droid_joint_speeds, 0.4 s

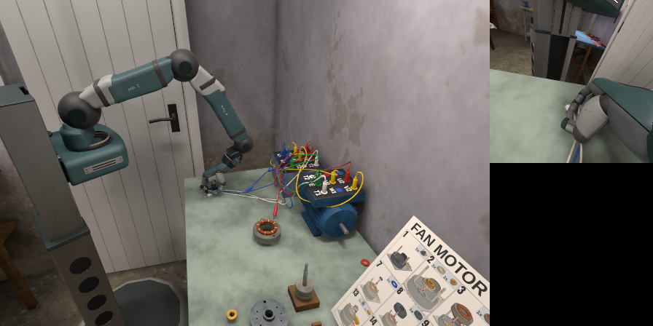R joints 24 66 88 69 -143, 381 -177 4, -33 -25 -91, -61 79 0, 0, tips 20 39 106, 20 49 104, 7 45 63. Torso joints 754. Base. Camera -112 -967 657, 56 67 -49, 75 -66 -3

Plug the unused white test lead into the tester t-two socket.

[0.00, -0.02, 0.01, 0.01, 0.00, 1.00, -0.001, 0.003, 0.000, 0.000, -0.004, -0.001, 0.000, 0.000, 0.000, 0.000, 0.000, 0.000, 0.000]
